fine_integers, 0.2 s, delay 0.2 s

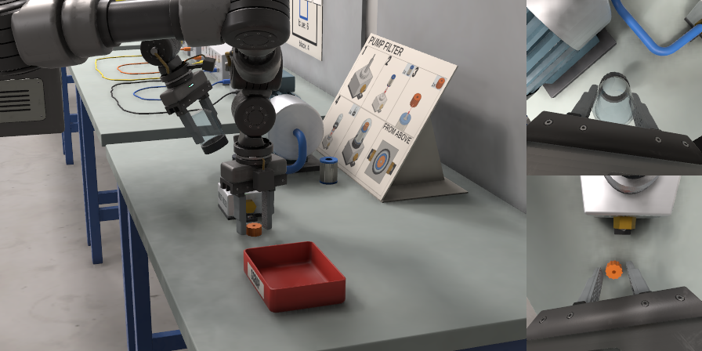R 451 -219 18, 0 0 -100, 95 30 0, 42. L 433 165 92, 43 -11 -90, -70 -66 -25, 57. Base. Camera 138 -1658 596, 21 93 -31, 97 -23 -1
45133,-21928,1806,-18597,-25294,27,4223,43273,16532,9192,-27098,12484,-6872,5722,0,0,0

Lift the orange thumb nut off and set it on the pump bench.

45126,-21814,7957,-20305,-23600,-1315,5208,43267,16536,9215,-27098,12483,-6877,4761,-3,-1,-1
